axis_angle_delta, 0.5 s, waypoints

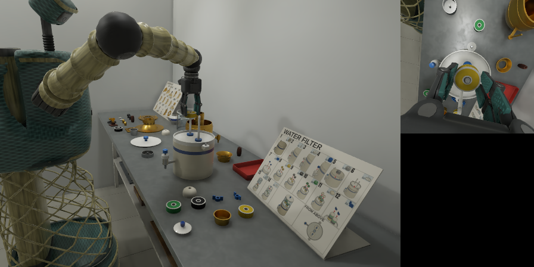R 620 -297 288, 1 0 -100, 100 4 1, 51. Base. Camera 204 -1388 557, 38 87 -31, 92 -38 4

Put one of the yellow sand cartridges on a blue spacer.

position: 0.1 0.0 -7.6; rotation: 0.65 -0.76 0.02 0.1; gripper: 4.1
base: 0.0 0.0 0.0
